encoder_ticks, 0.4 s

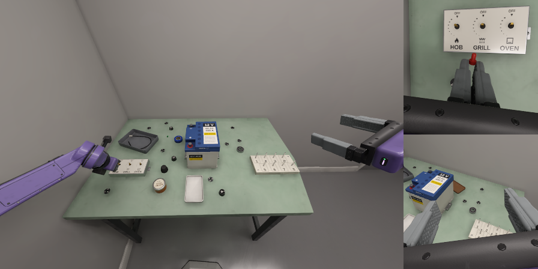R joints 146 113 79 140 77 71 -23, 416 -314 447, 87 39 -31, 47 -85 26, 94. L joints 121 91 53 121 38 87 4, 478 434 137, 39 21 -90, -6 -96 -26, 8. Torso joints 793. Base. Camera 133 4 666, 75 4 -66, 6 -100 0
3704,3332,2951,3645,2929,2859,1784,94,3429,3079,2650,3429,2480,3033,2090,8,793,0,0,2048

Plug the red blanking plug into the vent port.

3704,3332,2951,3644,2929,2859,1784,94,3396,2938,2634,3567,2346,2899,2545,0,792,0,0,2048
